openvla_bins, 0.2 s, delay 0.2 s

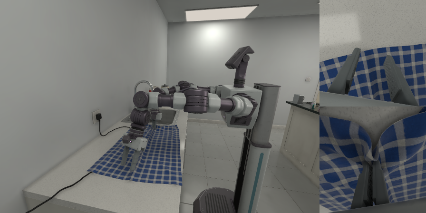R -46 189 1143, -5 100 6, 98 6 -20, 4. L -141 264 622, -24 97 -9, -83 -16 54, 46. Camera 1387, 1 -97 -26

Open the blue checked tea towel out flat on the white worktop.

129 126 128 128 128 128 107 128 128 128 128 128 128 113
